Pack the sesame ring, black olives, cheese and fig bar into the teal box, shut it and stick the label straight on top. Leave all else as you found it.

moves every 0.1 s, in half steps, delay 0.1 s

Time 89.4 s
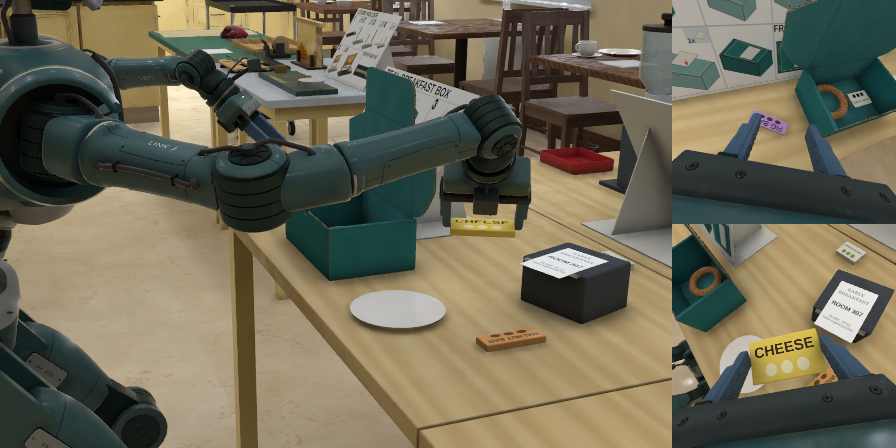C518 R551598552509576564599500487089e478569491 L475602677573568493491500400064e369572716

R429496551500488500500 L513530506499474502500
R419494561500486500500 L517538508499468502500
R416496571502484501500 L519540508499464502500
R418498578502484501500 L520540511499464502500
R427502585502484501500 L518542509499464502500
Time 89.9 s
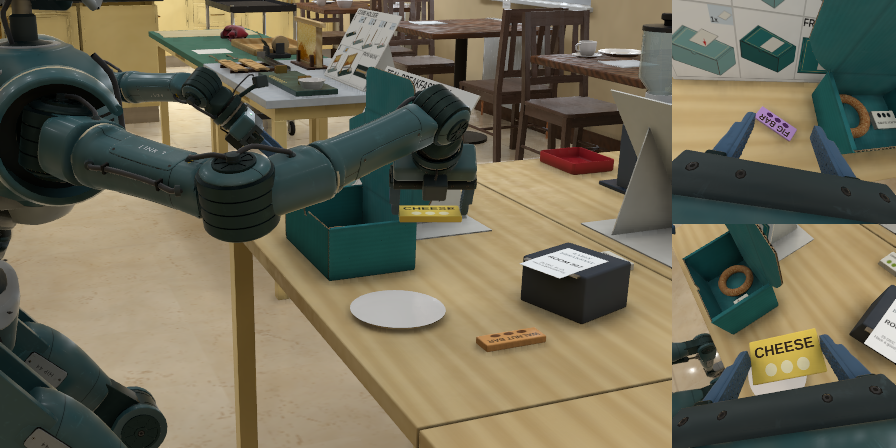C518 R531597570501576565600500499089e475570486 L480612679571569514520499402072e379578715

R436506590500484500500 L518542509500464500500
R446510597500484500500 L519542508500462500500
R452512600500484500500e530500549 L517542508499462502500
R456512601500486500500e533500559 L517542508499464502500
R456510601500486500500 L517540508500466503500
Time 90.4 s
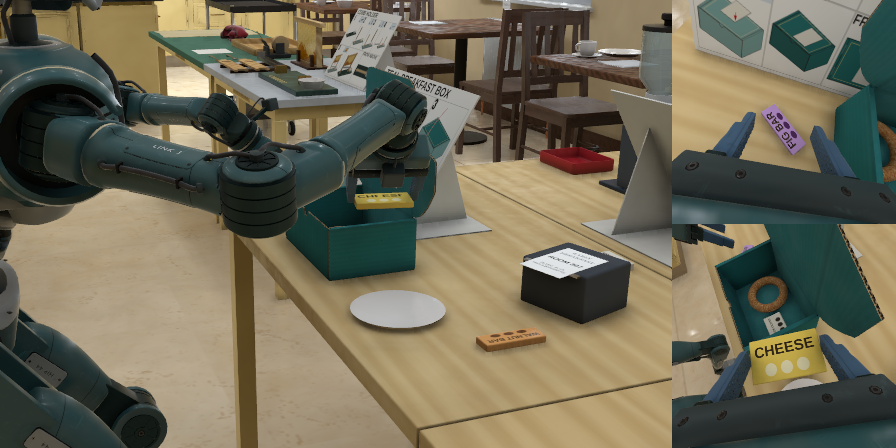C518 R517600596492577564599500513089e481571497 L484623681562570536551499414072e392588710

R456512601500486500500 L513538506500468503500
R458514602500484500500 L512534504499470502500
R462512603500484500500 L509526505500478500500
R467514604500486500500 L506516502500486500500
R472514600501486498500 L502508501500492500500
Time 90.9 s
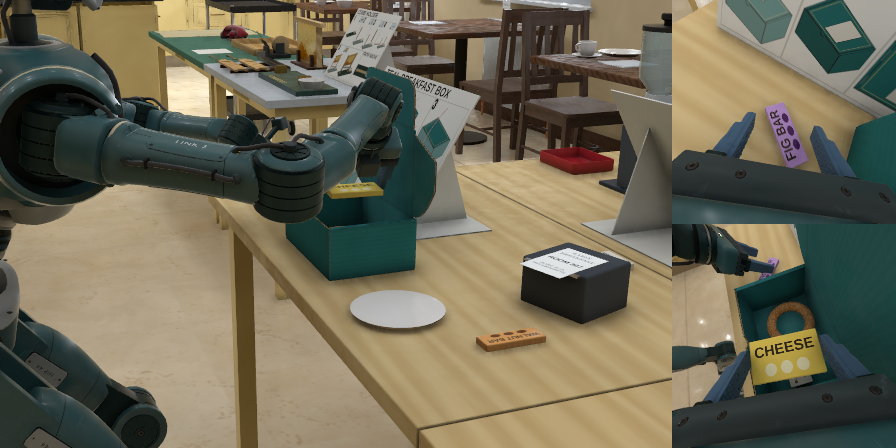C518 R507604623483577562596500527089e488574518 L487630682553570548567500426072e401594704

R477514594501486498500
R483512576500490500500
R489508553500494500500
R495504526
hold
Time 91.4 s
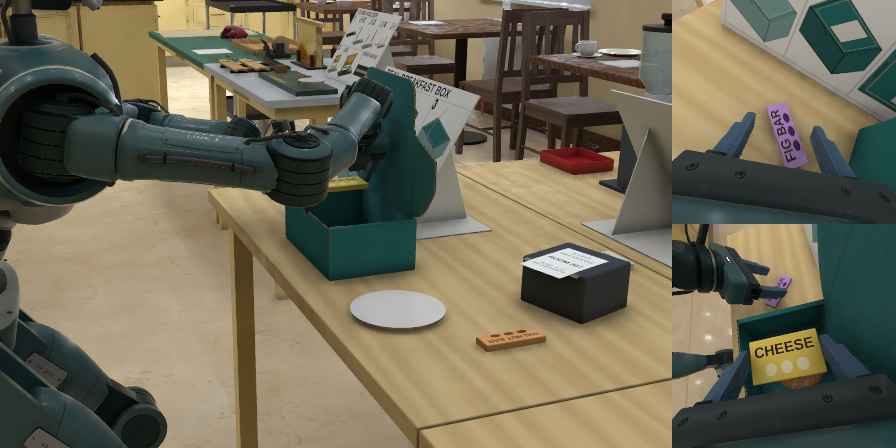C518 R504606637479577560594500533089e489575535 L487630682553570548568500426072e401594704

hold
hold
R500526500502500501500 L511512506e504496501
R500554500 L520524511500502500500
R500572500 L518530509
R500572500 L509526505500500500460
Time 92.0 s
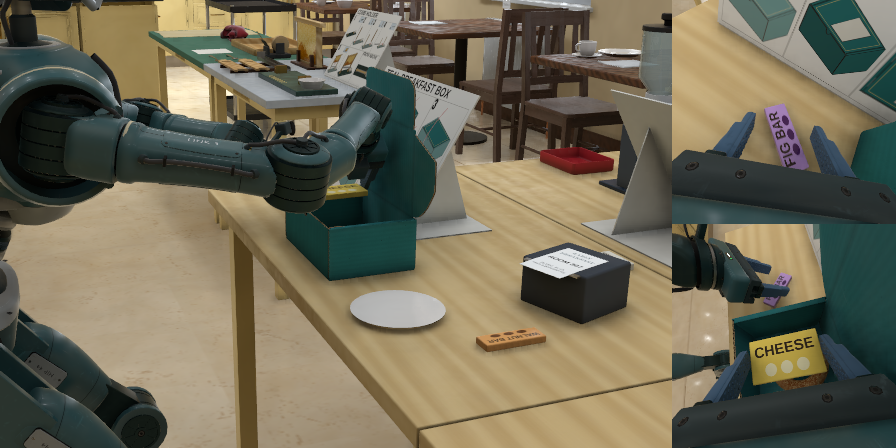C518 R504615637478576561594500533089e488580534 L490634684553570548567500426072e402594704

R500562500 L503516502500500500460
R500546500 L500506500500500500460
R500532500 L500500500500500500467
R500528500500500500511
R500518500
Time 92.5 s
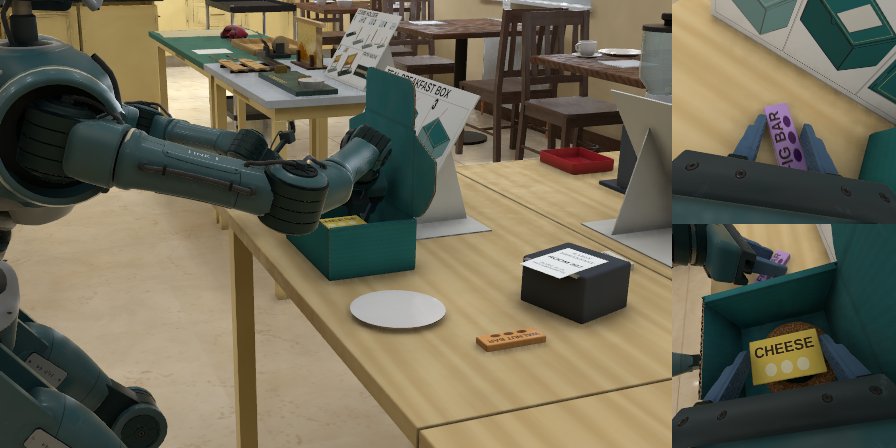C518 R504627637478576561594500533089e487585535 L490636684553570548567500426036e402595703

hold
L500500500
L500500500500500500494
hold
L500496500
L500482500
L500462500
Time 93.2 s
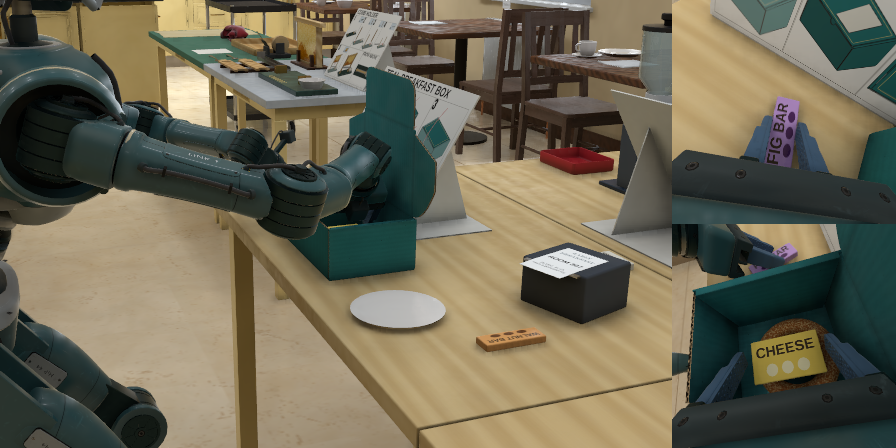C518 R504628637478576561594500533100e487586535 L490634684553570548567500426031e402595703

L500446500
L500442500
L499448502
L499462502
L500480500
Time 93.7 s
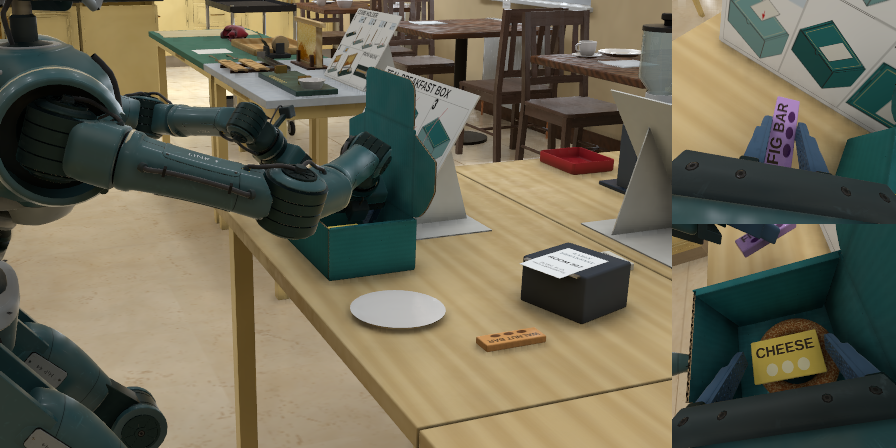C518 R504628637478576561594500533100e487586535 L490621684553570548567500426031e403590705

hold
hold
hold
R500472500 L499482482498506503500
R500444500e508466496 L498464460495512509500
R500414500 L497444439493516512500
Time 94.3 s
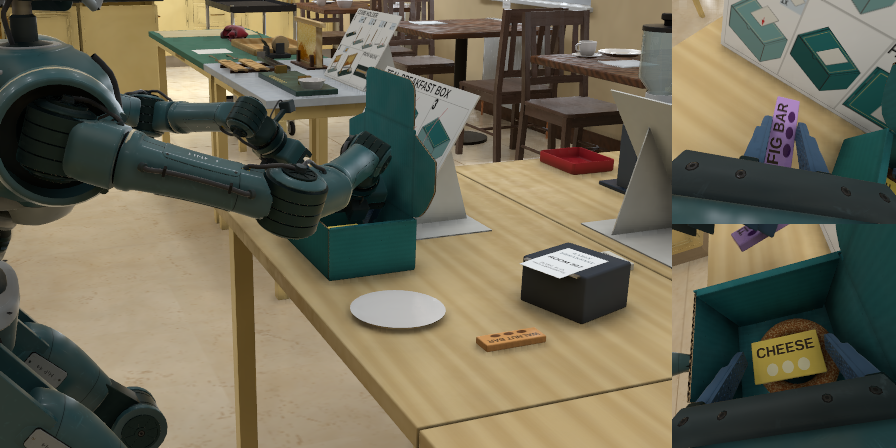C518 R504625637478576561594500533100e487583534 L490618681553572546565500424031e405588704

R502406494500500500460 L500440426490518515500
R508416468498500499460 L513446416489520520500
R515438436496500499460 L526460409489522520500
R522466411496500499460 L539478406488522518500
R525484400496500499460 L548492408489520517500
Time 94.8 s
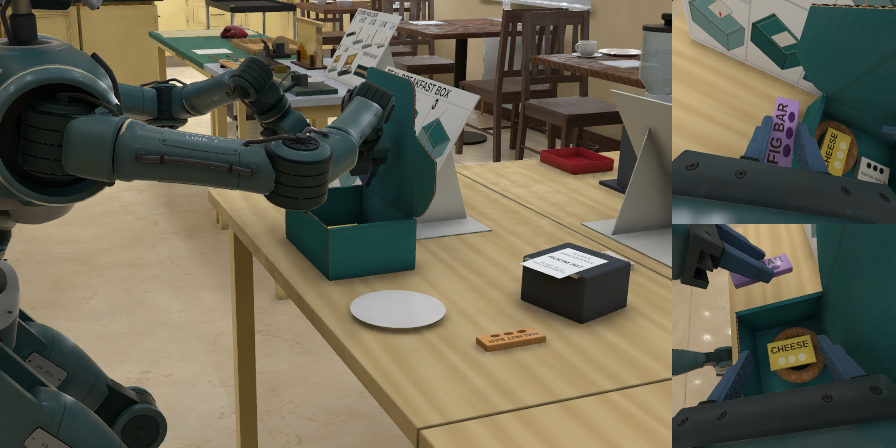C518 R507604626479578560594500533070e489573525 L495605658546584528549502413031e422583695

R526496396494498498460 L551498413490518515500
R525498395494498498467 L549500419492518514500
R525498395494500498500 L537500437491514511500
R525496395494500498500 L525500456494510508500
R528496397494500501500 L513498477
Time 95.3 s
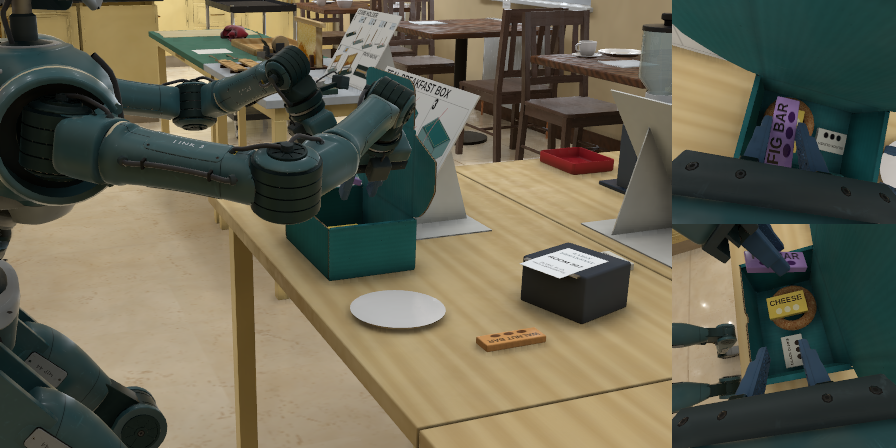C518 R513603601481580556594499533029e485572505 L505605641539591517538500408031e435580681

R535496400493500499500
R555494414494500498500
R575488434494498498500
R593486459493500499500
R601482485492500497500
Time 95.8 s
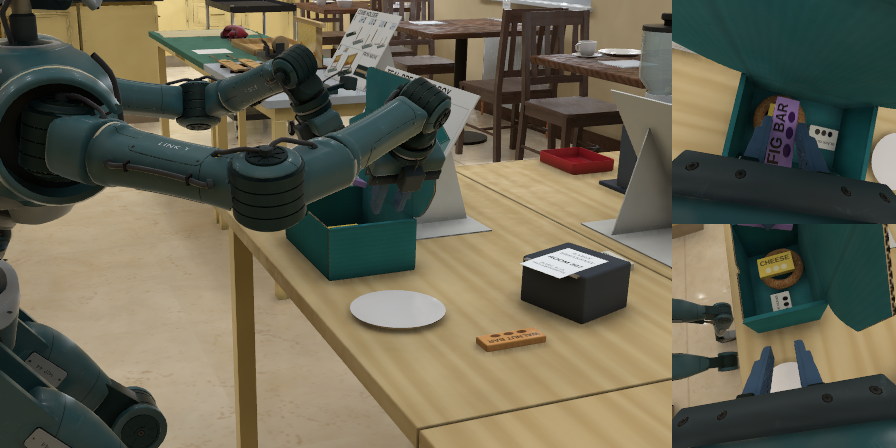C518 R527601579482583552594500534028e484570502 L506605639539591515537500407031e435580680

R588470508492500497500
R565454524492500497500
R536450529
R513458528495500496500
R502476517
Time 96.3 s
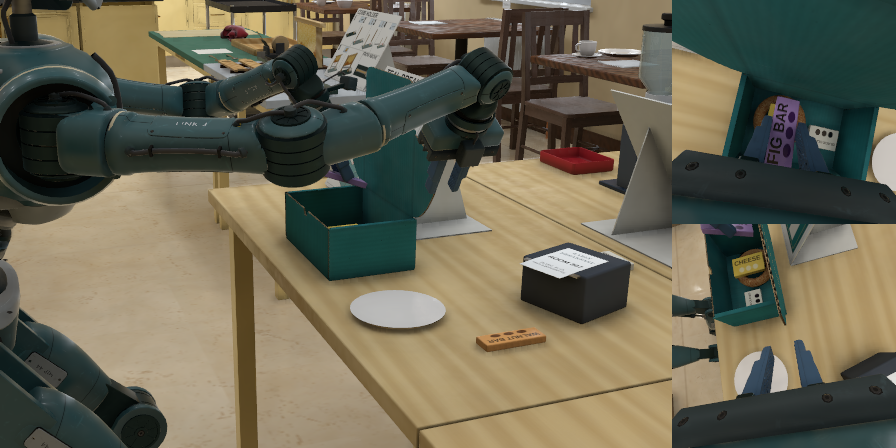C518 R543592582482586548594500534028e489561521 L506605639539591515537500407031e435580680

hold
hold
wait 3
R502500501
hold
R500500503
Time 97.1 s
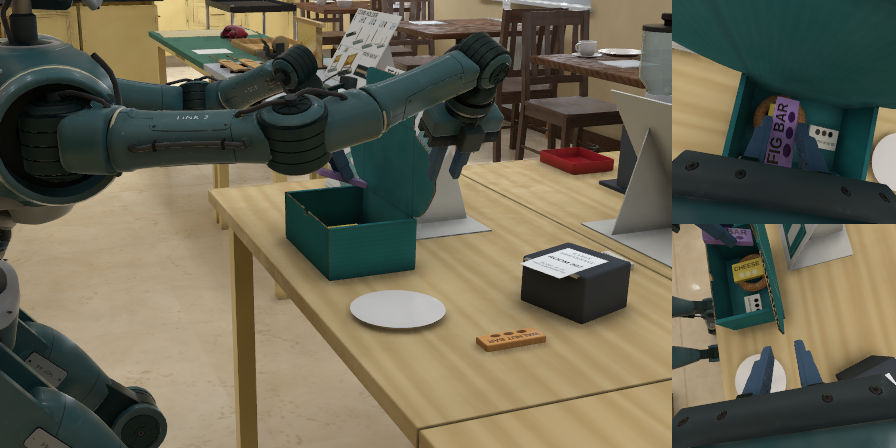C518 R544590583483587547594500534028e489560522 L506605639539591515537500407031e435580680

hold
hold
L502528501500502500500
L504556501
L504576501499502502500
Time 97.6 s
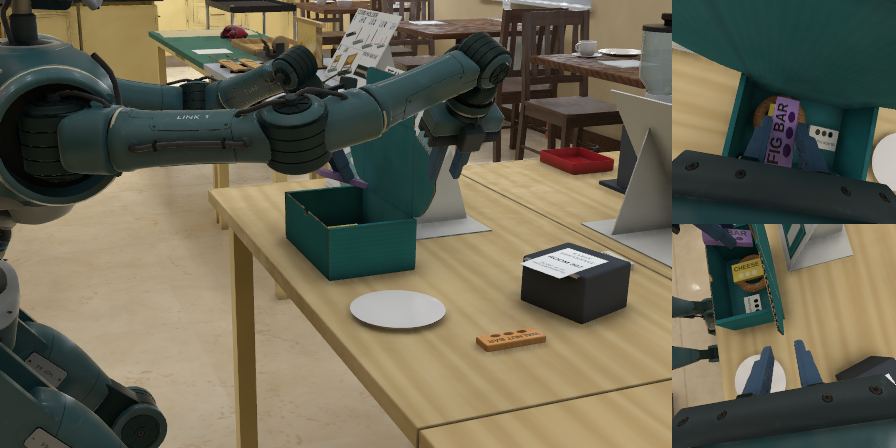C518 R544590583484587547594500534028e489560522 L506609639539591515536500407031e434583681

L503576500
L500564500
L500546500
L500536500
L500530500500500500511
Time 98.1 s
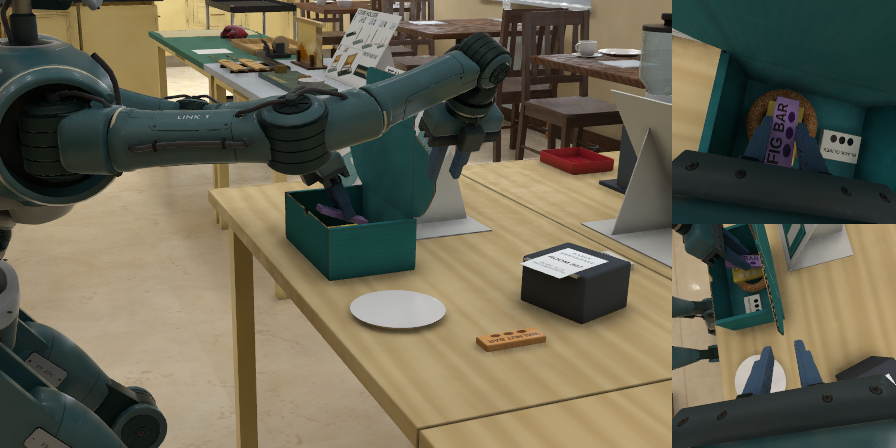C518 R544590583483587547594500534028e489560522 L507625639538591515535500406031e432590681

L497522498
L500510500
hold
hold
hold
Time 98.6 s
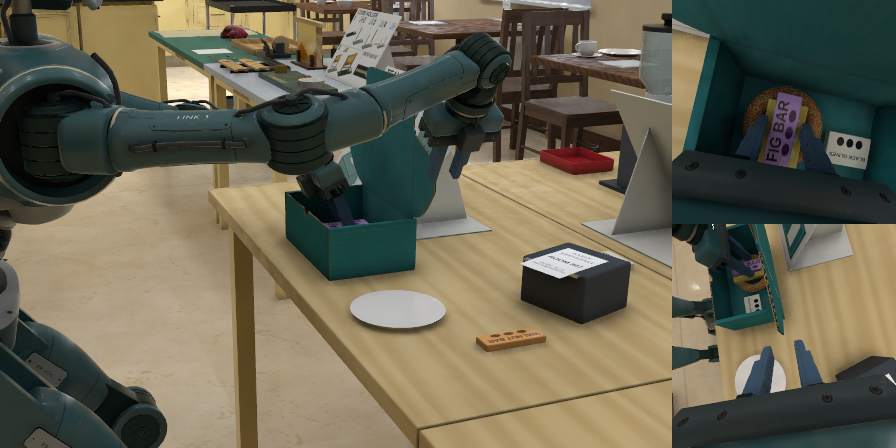C518 R544590583483587547594500534028e489560522 L507628639538591515535500406042e431591681

L500470500
L499440502
L498412503
L494406511500504500486
L487428526500514497500
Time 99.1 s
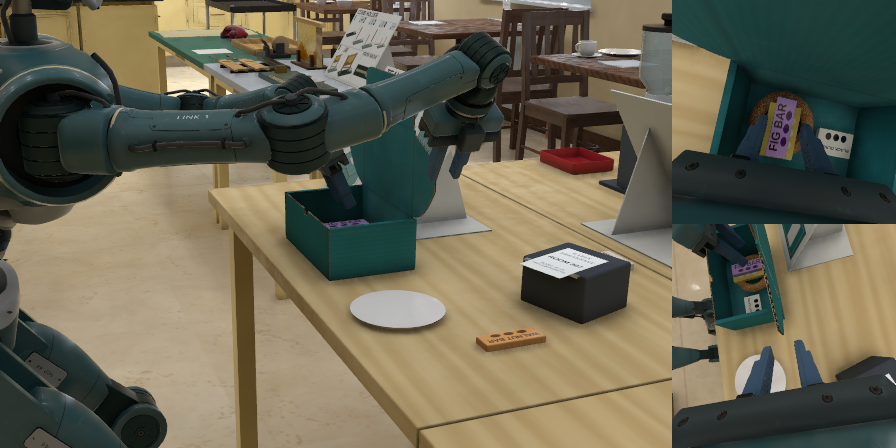C518 R544590583483587547594500534028e489560522 L506612640539591514534500406037e433583682

L479462542500526497500
L475488554500536497500
L473498560500538497500
L470504563500538497500
L469504562500538497500
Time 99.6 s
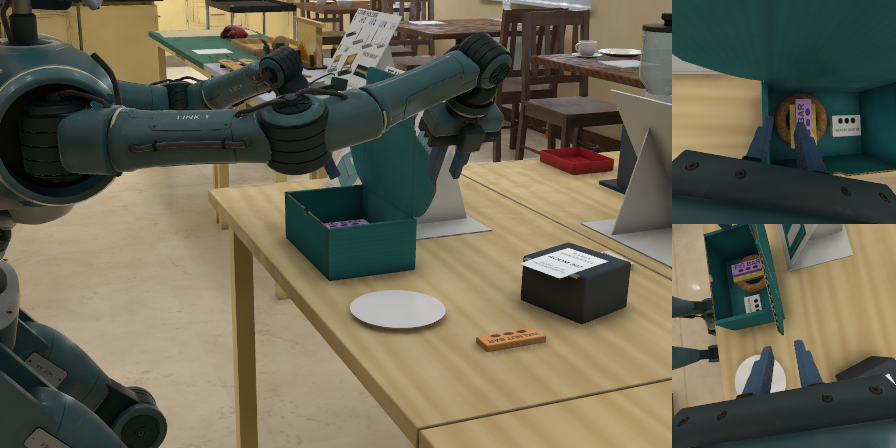C518 R544590583483587547594500534028e489560522 L500608654543590501506499400028e420583696

L469504562500538497500
L469502562500538497500
L469502562500538497500
L469502562500538497500
L469504562500538497500
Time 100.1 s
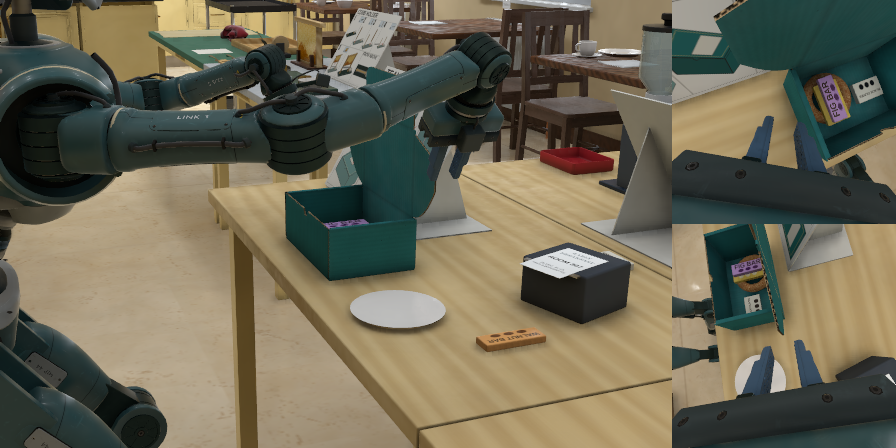C518 R544590583483587547594500534028e489560522 L491608670543589486471498404028e403583707

L469502562500540497500
L470502560500540497500
L475498557500538497500
L495490542500538497500
L517480524498538499500
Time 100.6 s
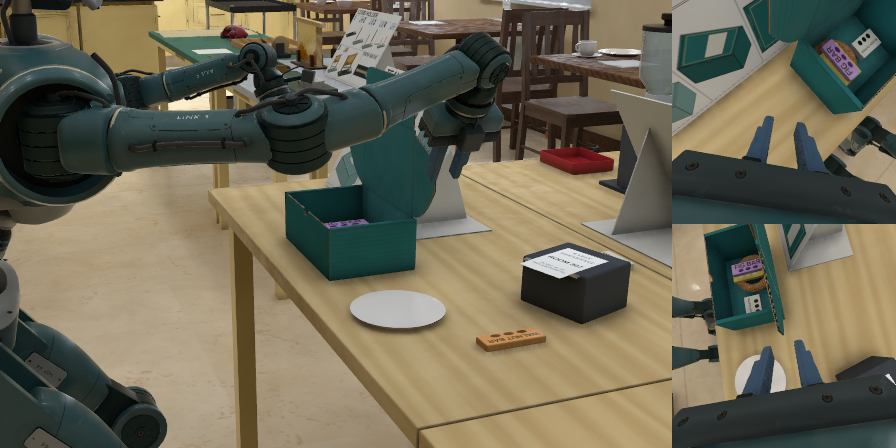C518 R543590583484587547594500534028e489560522 L485607685536588469437498422028e394581711

L539470505498540499500
L552462498500540497500
L558460495501538496500
L558460495501538496500
L555460495500536497500
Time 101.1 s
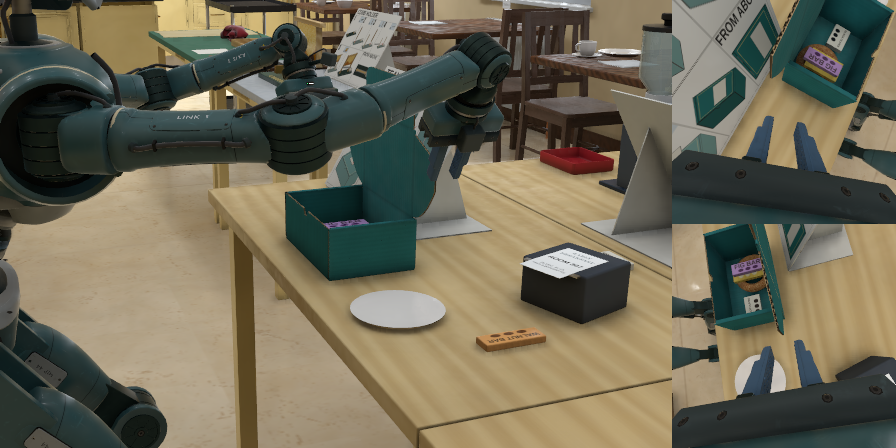C518 R544590583484587547594500534028e489560522 L498599685526587458416499446028e413576704

L552464495500534497500
L541472497501526498500
L530482498501518498500
R500500500 L514490501501510498500
hold
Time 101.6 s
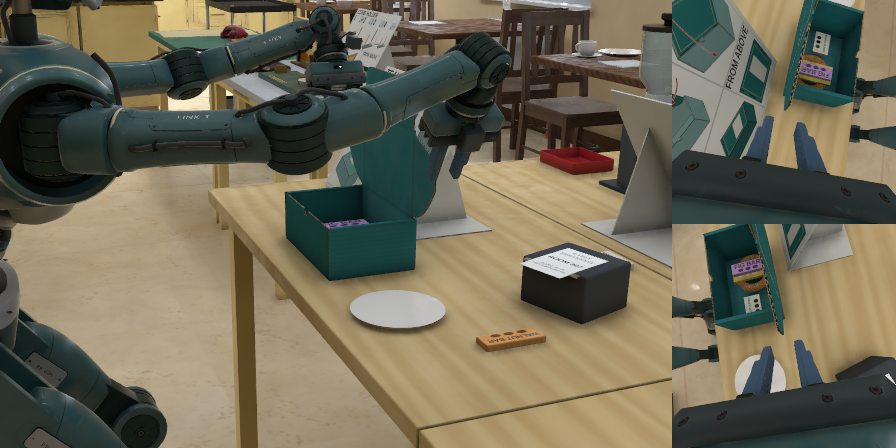C518 R544590583484587547594500534028e489560522 L507592684518586453406500465028e427566693

hold
hold
hold
R494508511 L503510490500498500500
R490516523 L503518480
R488520528 L505522474
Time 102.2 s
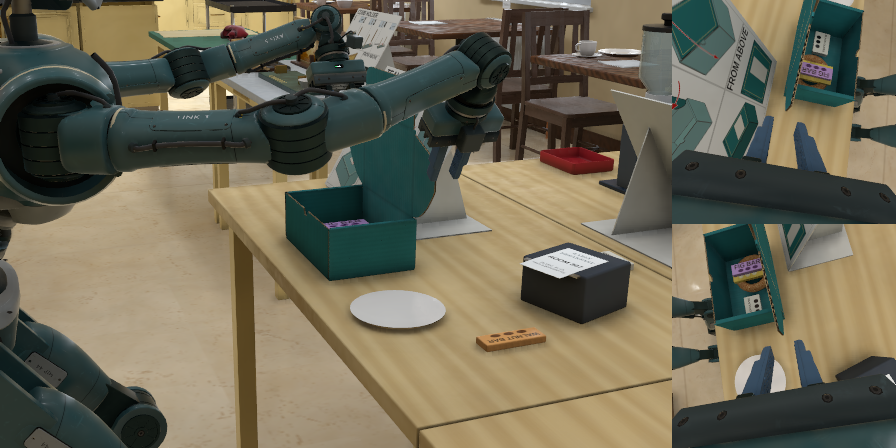C518 R543591585483587547594500534028e489561522 L507593683518587453407500464028e427568693

R488520531 L508520471
R489520530 L511518470
R490518525 L510516475
R495508516
R498502506 L501502496
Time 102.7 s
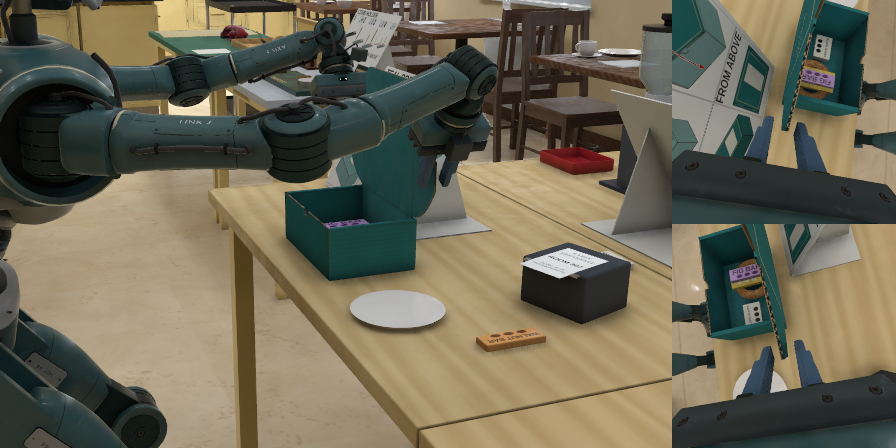C518 R540596592483587547594500534028e489564524 L509598676518587453407500464028e428571692

L500500500500498500500
R500500500502500501472 L500500500500498500472
R500500500
hold
hold
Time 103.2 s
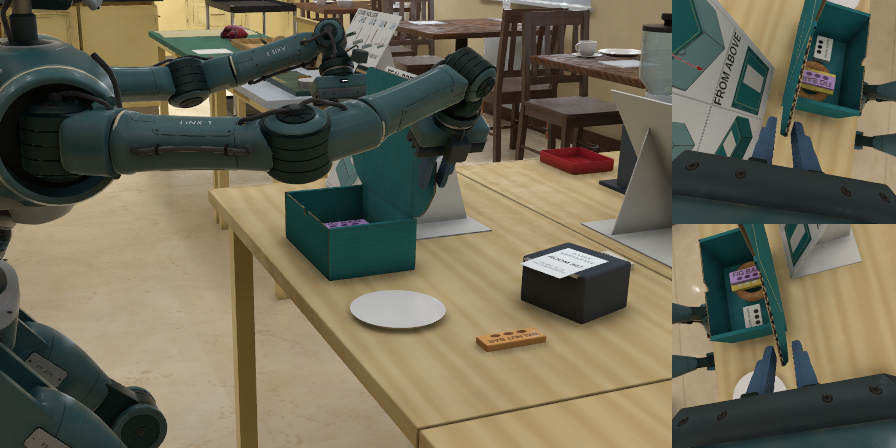C518 R540596592483586548594500534013e489564524 L509598676519587454407500463011e428571692

hold
hold
hold
hold
R494500498499510502506 L494500498500490500506
R488500496497522500500e495500461 L489500494500480500500
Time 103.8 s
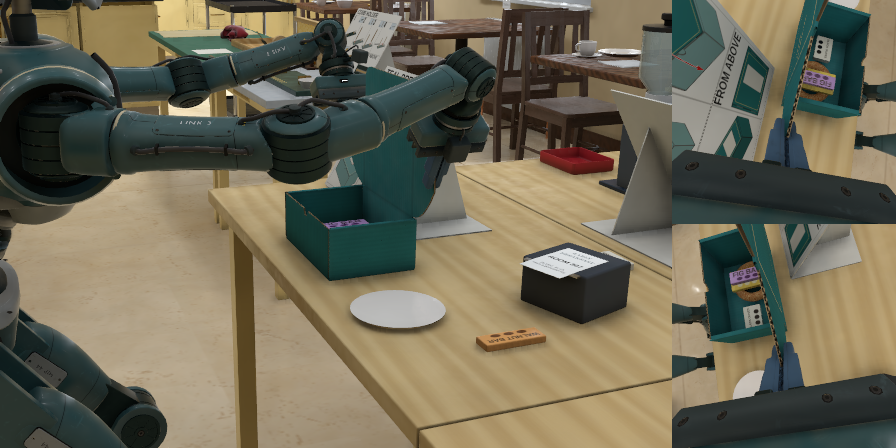C518 R540596592483586548594500533002e489564523 L509598676519587454407500463002e427571693

R481500495498530499500e492500443 L483500492500470500500
R478500495500536500500 L482498491499464502500
R477500497499538502500 L482498488499462502500
R477500500499540502500 L483498486499460502500
R477502500499540502500 L484498485500460500500
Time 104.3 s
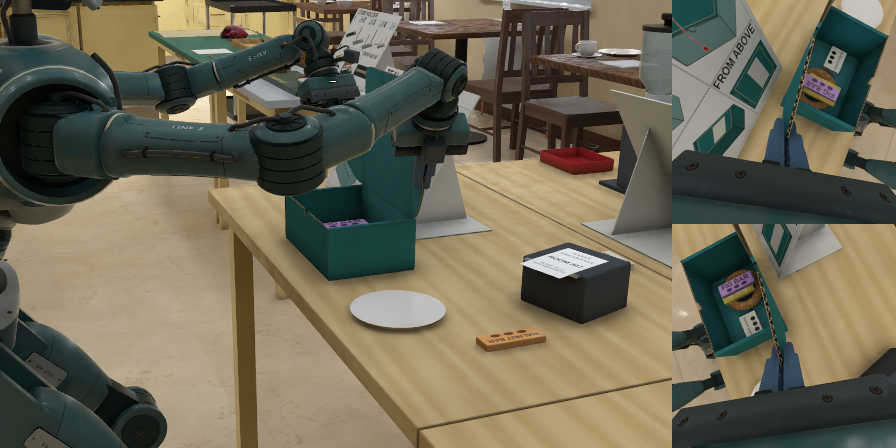C518 R535596591498587550600500503003e486564509 L505598673531587461422500437002e417576701

R478500503500538500500 L485498483500460500500
R476502504499538502500 L485500483499460502500
R478502505499538502500 L486500482499460502500
R478502508499540502500 L489500481499460502500
R478502508499540502500 L491498480499462502500
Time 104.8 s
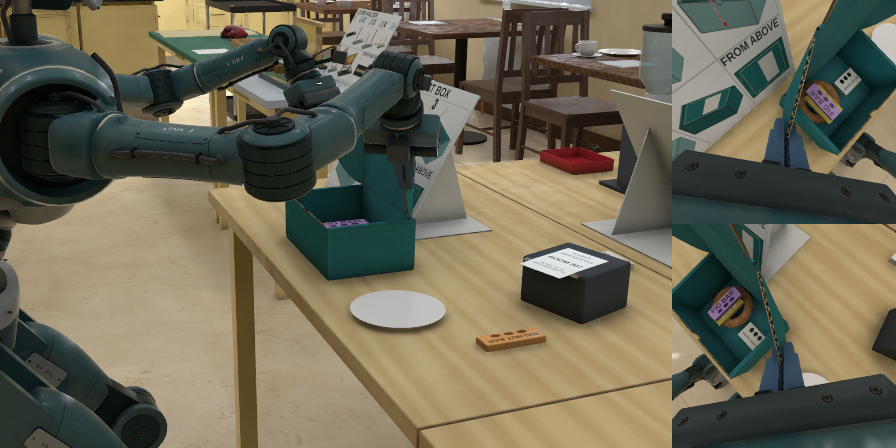C518 R530596592516586548595500468003e484563502 L501598669544586475450500414002e411578704

R480502509498538499500 L491500480499462502500
R481502511500538500500 L493500479499462502500
R482502514499538502500 L493500479499460502500
R482502514499538502500 L495500478499460502500
R483502515500538500500 L496500479499460502500
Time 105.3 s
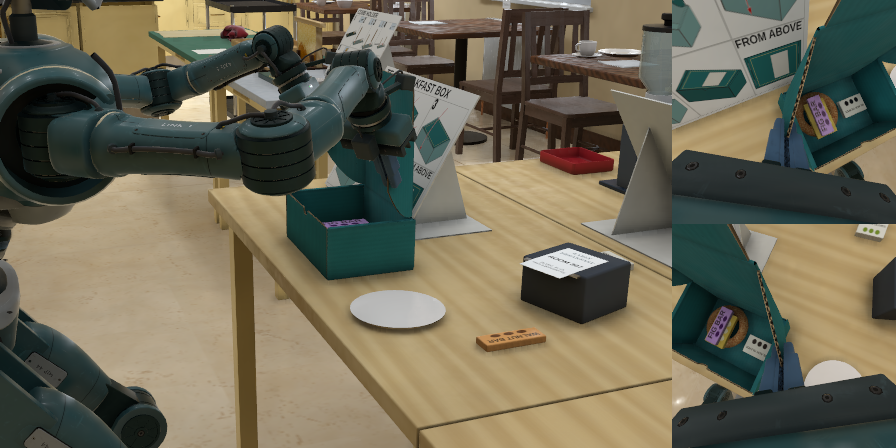C518 R524595595533587538575500434003e485561504 L499598663550586493486500401003e413578703

R485502516500540500500 L499500479499460502500
R486502517500540500500 L502500478499460502500
R488502518499540502500e510482539 L502500478499460502506
R491502518500538500500e511486544 L503500477499460502500
R491502518500538500500e510486546 L503500480497460500500
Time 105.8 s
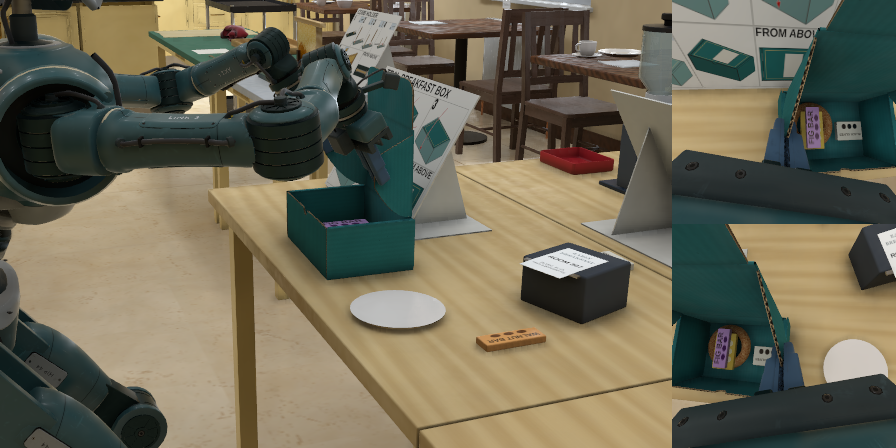C518 R521595599543586525550500413003e487558513 L500598658550586510518500402003e421577698

R491502518498538499500e510492549 L505500481498462499500
R490506515501534496500e506494543 L504504482501466496500
R487514507505522484500e503504512 L496512486505478484500
R482522496511508470500 L485520490510490472500
R481528492512502466500 L479524494512498466500
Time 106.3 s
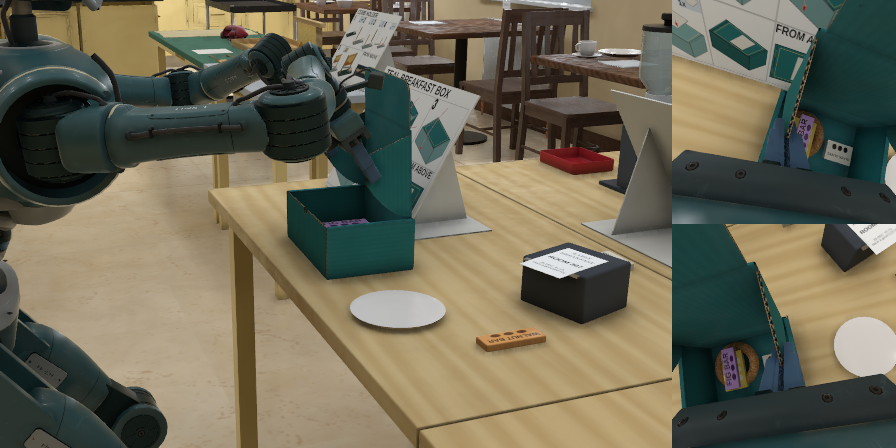C518 R517598603559579516526501403003e488558519 L499600653555579526544499410003e424579694

R483530492513500464500 L479526494513498464500
R485532493513500464500 L484528495513498464500
R486532492512502466500 L487526494512498466500
R488526493510502472500 L489522494510500472500e485506509
R492522494507500478500 L493518492507500478500e500464513
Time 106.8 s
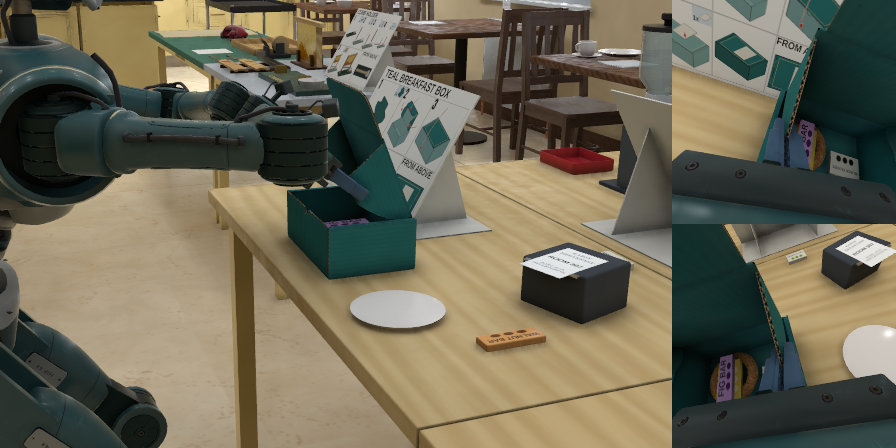C518 R513604601580555524526504404003e488566516 L495607651576555534543496410003e417586698

R495520496506500482500 L496514489506500482500e522410507
R492520501507500485500e503496512 L494516488505500484500e537372496
R490520503505500484500e507444536 L493518489505502484500e546360470
R495516496503500487500e504416544 L493516502504502488500e537382463
Re500440526 L496508505504500495500e520432478
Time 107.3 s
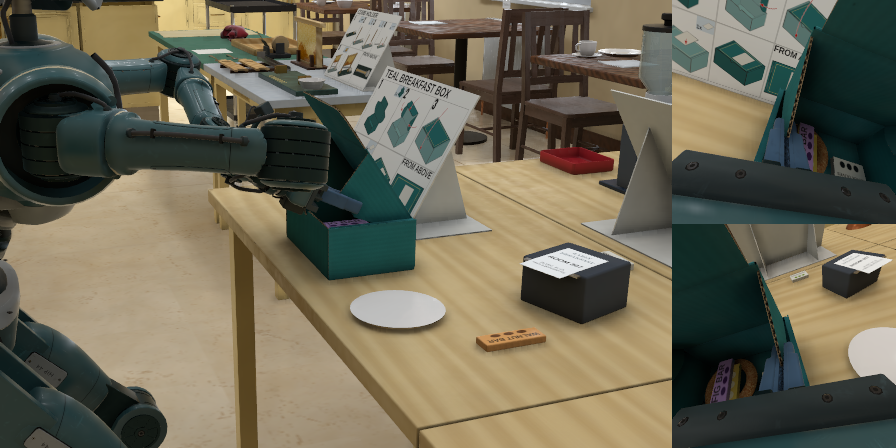C518 R512608601588540526527505404003e489559522 L494611650584540537543494410003e426558694

Le506476492
R501504498
hold
L500500500
L500500500500500500517
L499500504503506502500e497478498
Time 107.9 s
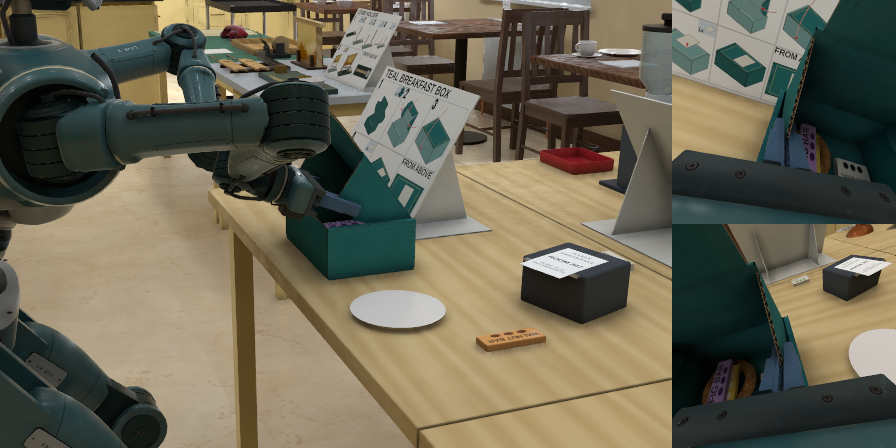C518 R512608601588539527527505404003e489556523 L493611651584539537543495410004e427555693

L497502508509514505500e495446493
L479500501507514511500e491442493
L458498492500508516500e485458503
L444496484494502521500e483474505
L441494478491500524540e483476509
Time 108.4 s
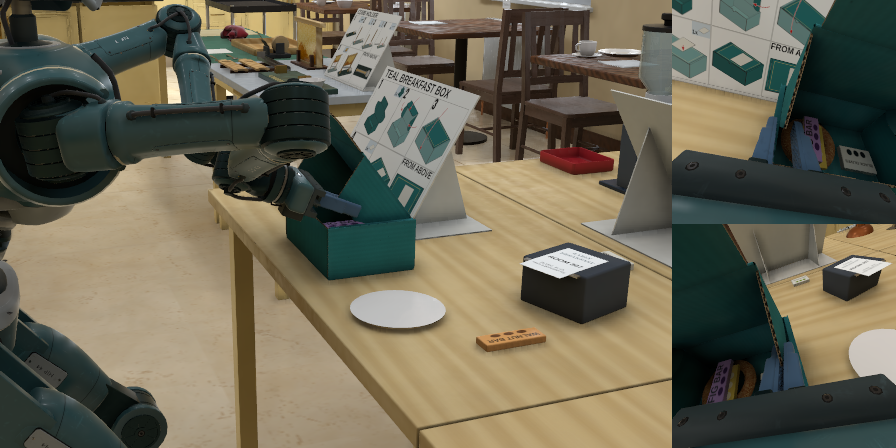C518 R512609601588539527527505404003e489556523 L488611651584545531535500406019e424544693

L447490489493504525540e469474516
L461482505494512523540e446468529
L474474520497522523533e417464547
L485468532498528522500e397474556
L492464539499532520500e389494557
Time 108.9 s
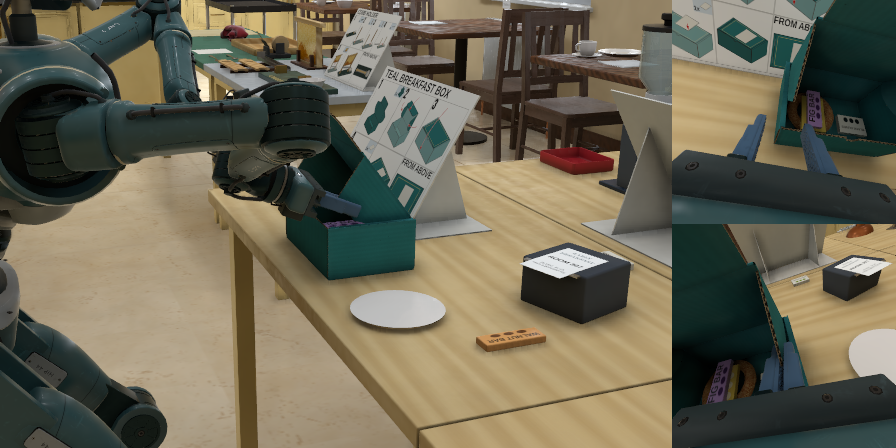C518 R512609601588539527527505404003e489556523 L477606651575563520525502403055e407536702

L494464543501534521500e390506548
L492462542500534523500e401514539
L492462542498534522500
L493464538498534522500
L496464530501534521500
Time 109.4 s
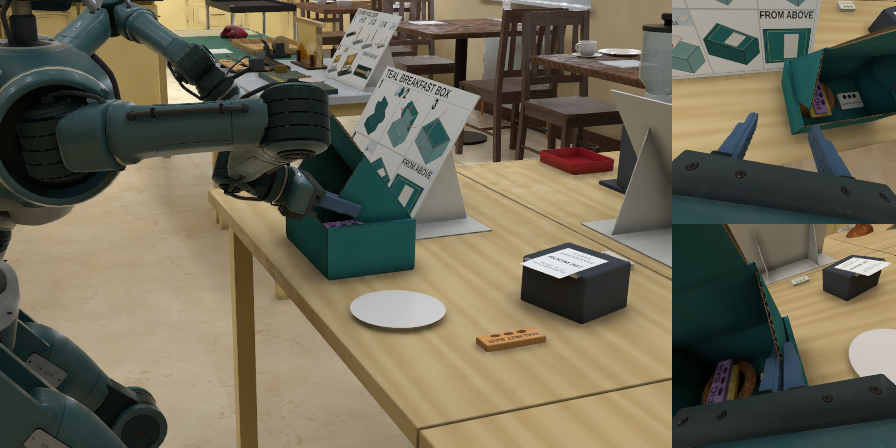C518 R512609601588539527527505404003e489556523 L474596663562578496492502400066e383538711

L503460522502536520500
L507456513502536517500
L516454502504538514500
L522452492507538511500
L527450485507540511500
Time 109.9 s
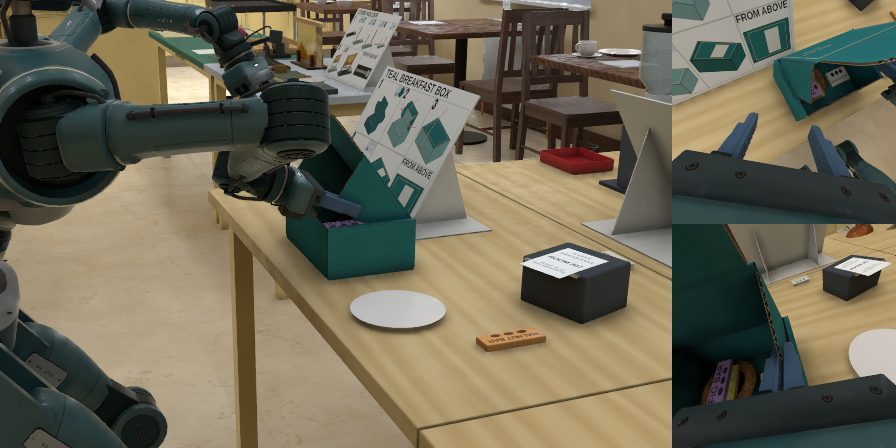C518 R512609601588539527527505404003e489556523 L477584665547586481460501408066e385536710

L531448481505540509500
L532450479507538508500e554472474
L531450481507538508500
L532450479507540508500
L531456476505538509500
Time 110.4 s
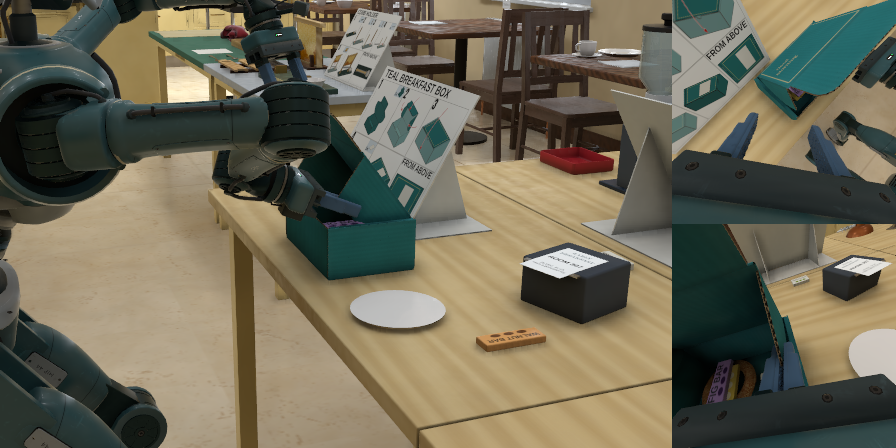C518 R512609601588539527527505404003e489556523 L484571661533590472433501426066e399530703

L535462462506536505500
L543472442507534501500
L549486422508530496500
L552498406509528495500e568486434
L550508402509526492500e565490431
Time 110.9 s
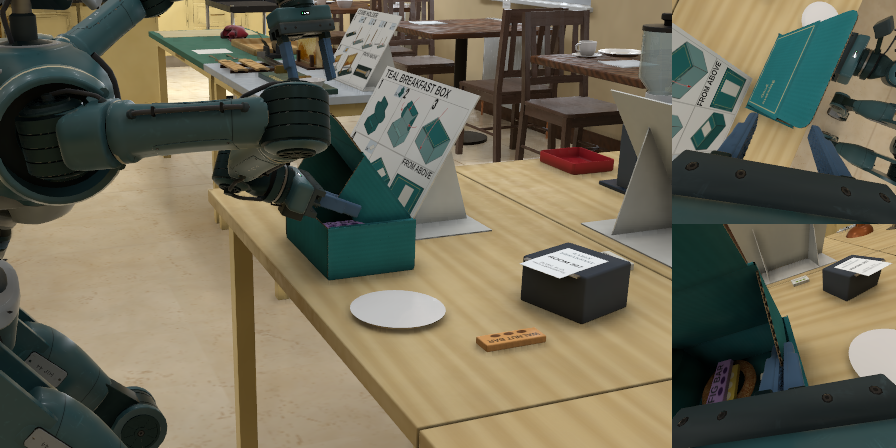C518 R512609601588539527527505404003e489556523 L496564644521593470412505452066e417526689

L548516403507526491500e561498433
L533542432505518494500
L513570464
L497588488
L494594495
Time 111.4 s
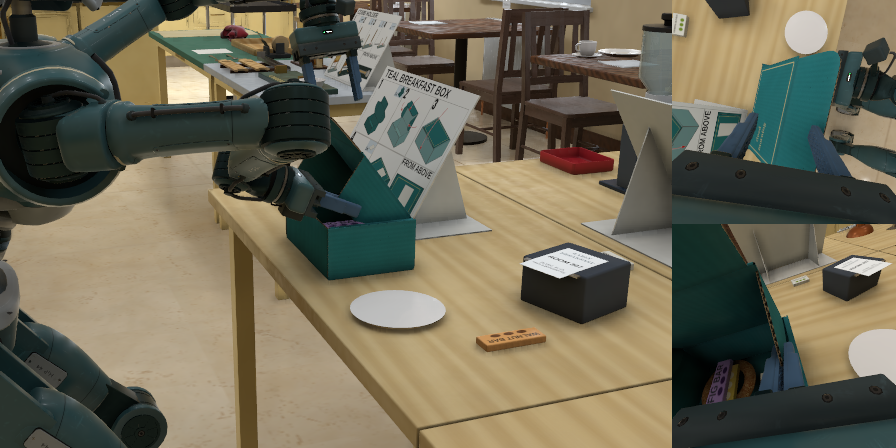C518 R511609601588539527527505404003e489556523 L503576629521593471407510464066e427529681

R503500500499500502506 L496588499
L503576502
L508562506
L511552506
L509534505
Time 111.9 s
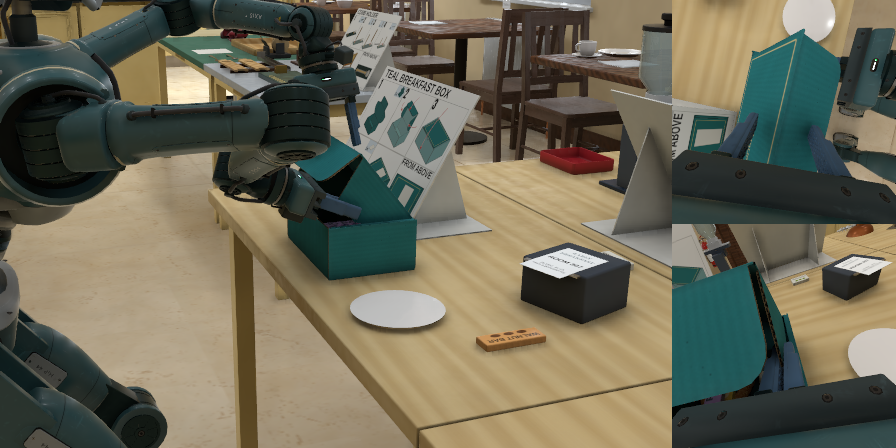C518 R512609601588539527527505404003e489556523 L503592629521593471407510464066e429536684

L505518504
hold
L502504504501500498483
hold
L500502503
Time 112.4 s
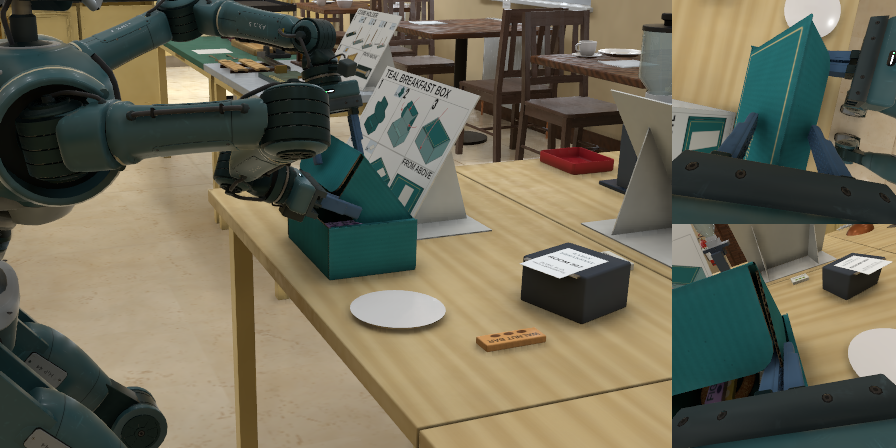C518 R512609601588540527527505404003e489556522 L505595629522593472407511464054e429537684

hold
R501498498501502498500
hold
hold
R504500495495494496517e496470505
R501500488490486497500e492442501 Le498494499
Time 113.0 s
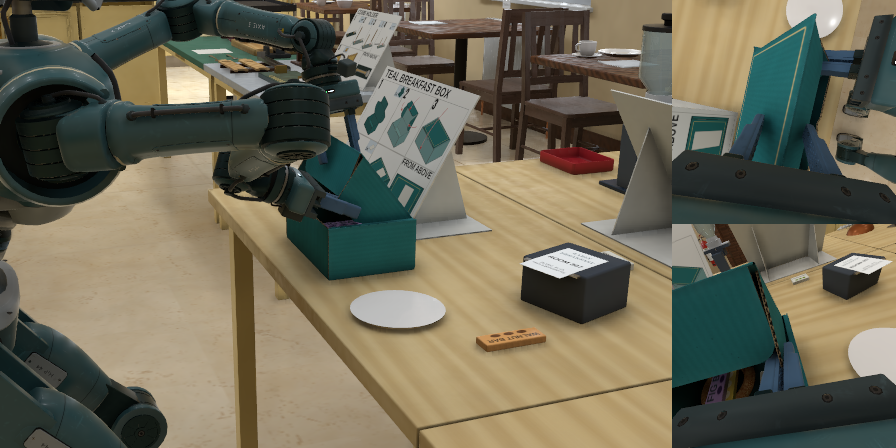C518 R512609600588539528529504404006e489554523 L505595629522593472407511464051e429537684

R482498484489488504500e491446493
R461498479490494513500e491466488 L497502500499500502497
R446498478489500520500
R445494477493502522510 L497502500500500500497
R466484468494500521500 L494510498503498492500
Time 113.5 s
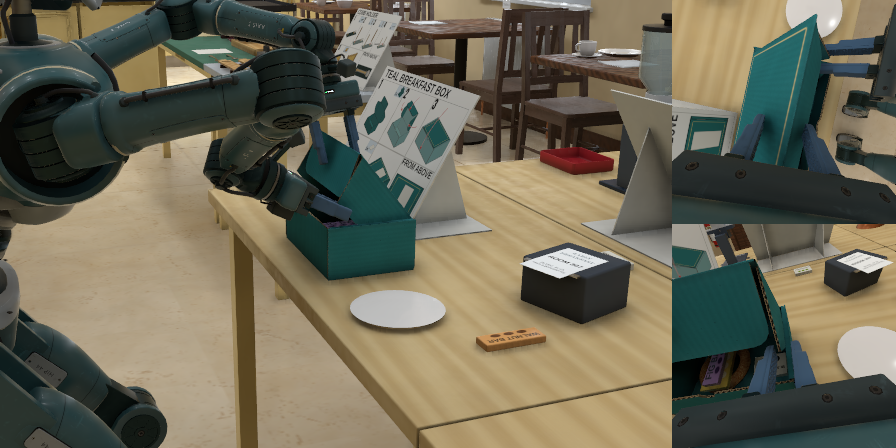C518 R502608595581551529534499406028e486545520 L504595629522593471407511464048e429536684

R492472458494496518500 L488516496507498485497
R528458448494492513500e457466400 L484526495510498475500
R555450444496490512500 L479532494512500472497
R567448444498490509500 L479534494512500469500
R564450448498490506500 L481536495512500469497
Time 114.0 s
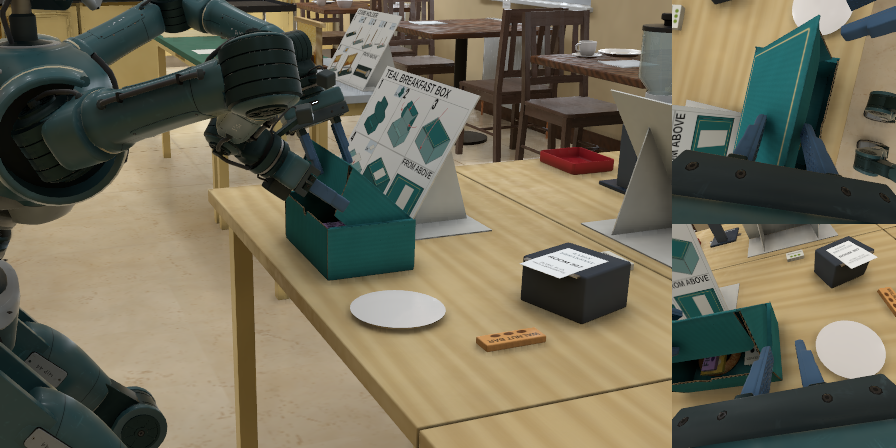C518 R508598584573561531539500408030e475539494 L501600628541589479412532466045e424531686

R551460458496492505500e462522432 L482536496512500469500
R536472470498494503500e475520457 L485536496511500473497
R519488482 L490528497507500478500e506498492
R507494495 L492520497505498484497e507506498
L496512499502498491500e504506498
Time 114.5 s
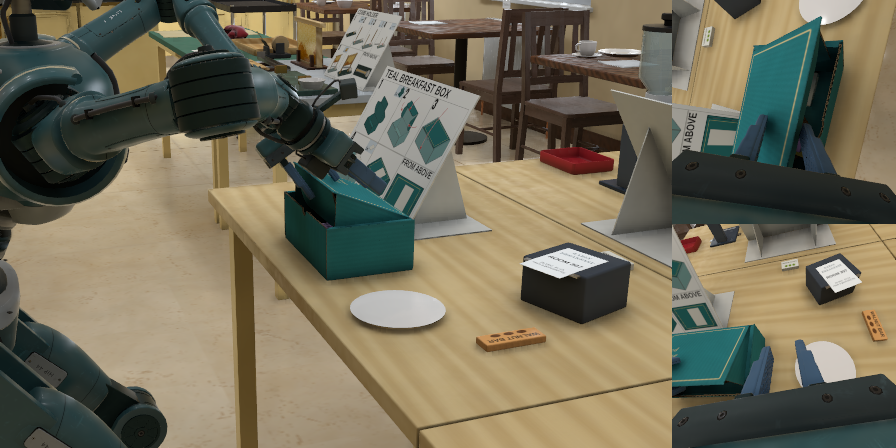C518 R518591575569564534545500410030e469542484 L498608627562577487423557470042e423528685

L498506499501500498500e503504500
hold
hold
R508506496495496496504 L497502500497500508533
R519510492491490493500 L493502499494500518500
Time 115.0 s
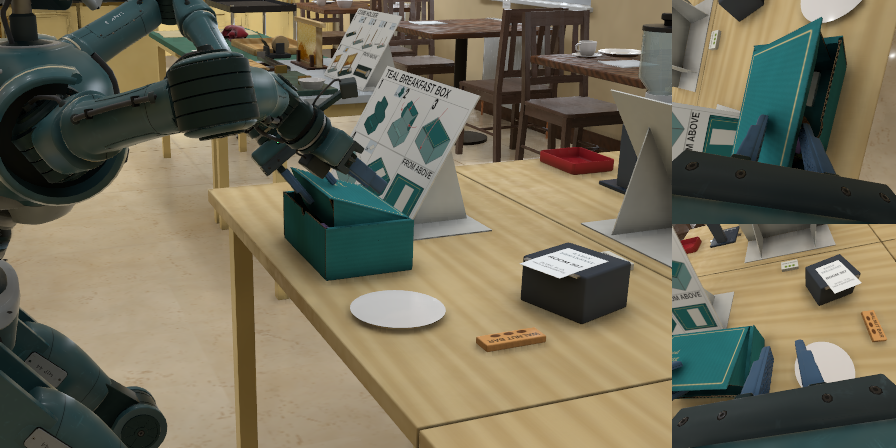C518 R518591575569564534545498411030e469542484 L497609626563577487424558470046e424529685

R531514486484486488500 L491500498491500524500e496494499
R538516484481482485500e497520490 L491500495490500528500e500512510
R542518482479478481500e497528488 L487502494489500530500
R543518481478478480500e497526488 L487506494488500531500
R543520481478478480500e497522490 L487512494488500528500
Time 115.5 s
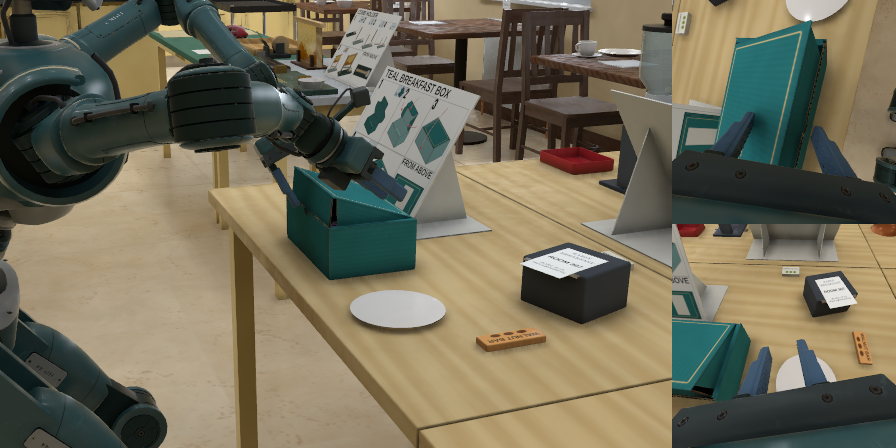C518 R527595571572560535556479420034e468547481 L494609626545587481414537466074e423531686

R544520484478478480500e499526492 L488520496490500525500
R544520484478478480500e499524492 L491524495494500518500
R545518482478478480500e497522490 L492526497496500512500
R542518482478478480500e499524494 L495528496497500508500
R543520481476478479500e499526494 L497528498498500506500
